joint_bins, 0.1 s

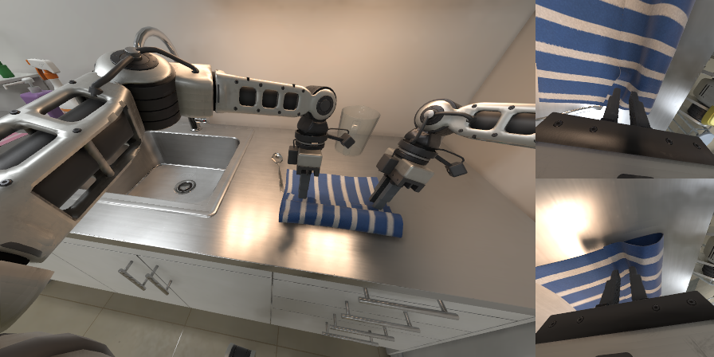R joints 105 36 -116 80 -56 78 -58, 477 -174 943, -22 22 -95, -97 -7 21, 17. L joints 102 9 -107 72 117 -84 -27, 458 10 954, -20 -2 -98, -98 -7 20, 17. Torso joints 396. Base. Camera 122 20 1277, 73 18 -66, 24 -97 0

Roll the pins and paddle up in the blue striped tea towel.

127 123 131 116 128 131 121 59 127 124 129 114 126 124 122 58 128 128 128 128
